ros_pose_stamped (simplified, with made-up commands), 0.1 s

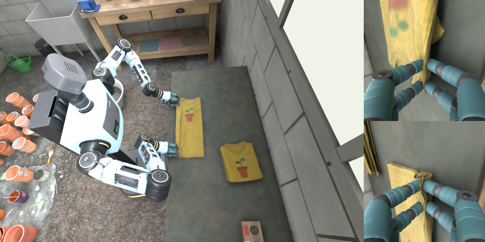R 378 -121 827, 71 -11 -70, -69 11 -72, 0, tips 18 -10 129, 19 6 127, -19 8 129, -19 -8 128. L 433 234 827, 71 -11 -69, -69 11 -72, 0, tips 19 9 129, 19 -6 128, -19 -8 128, -19 7 128. Base. Camera 466 -496 1805, -2 51 -86, 98 -14 -11
right_pose: {position: {x: 0.3781, y: -0.1206, z: 0.8267}, orientation: {x: -0.599, y: 0.699, z: -0.295, w: 0.256}}
right_gripper: {position: 0.0000}
right_thumb: {thumb_x: 0.0185, thumb_y: -0.0099, thumb_z: 0.1288}
right_index: {index_x: 0.0186, index_y: 0.0057, index_z: 0.1272}
right_middle: {middle_x: -0.0186, middle_y: 0.0082, middle_z: 0.1285}
right_ring: {ring_x: -0.0186, ring_y: -0.0076, ring_z: 0.1284}
left_pose: {position: {x: 0.4330, y: 0.2344, z: 0.8270}, orientation: {x: -0.600, y: 0.698, z: -0.297, w: 0.255}}
left_gripper: {position: 0.0000}
left_thumb: {thumb_x: 0.0192, thumb_y: 0.0093, thumb_z: 0.1286}
left_index: {index_x: 0.0186, index_y: -0.0057, index_z: 0.1278}
left_middle: {middle_x: -0.0186, middle_y: -0.0078, middle_z: 0.1284}
left_ring: {ring_x: -0.0186, ring_y: 0.0075, ring_z: 0.1284}
base: {forward: 0.0000, left: 0.0000, turn_left: 0.000}

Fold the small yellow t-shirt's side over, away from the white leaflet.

right_pose: {position: {x: 0.3767, y: -0.1203, z: 0.8252}, orientation: {x: -0.599, y: 0.700, z: -0.295, w: 0.256}}
right_thumb: {thumb_x: 0.0185, thumb_y: 0.0140, thumb_z: 0.1147}
right_index: {index_x: 0.0186, index_y: -0.0248, index_z: 0.1044}
right_middle: {middle_x: -0.0186, middle_y: -0.0256, middle_z: 0.1035}
right_ring: {ring_x: -0.0186, ring_y: 0.0255, ring_z: 0.1030}
left_pose: {position: {x: 0.4313, y: 0.2343, z: 0.8254}, orientation: {x: -0.600, y: 0.698, z: -0.296, w: 0.255}}
left_thumb: {thumb_x: 0.0188, thumb_y: -0.0143, thumb_z: 0.1139}
left_index: {index_x: 0.0186, index_y: 0.0253, index_z: 0.1036}
left_middle: {middle_x: -0.0186, middle_y: 0.0261, middle_z: 0.1024}
left_ring: {ring_x: -0.0186, ring_y: -0.0261, ring_z: 0.1026}
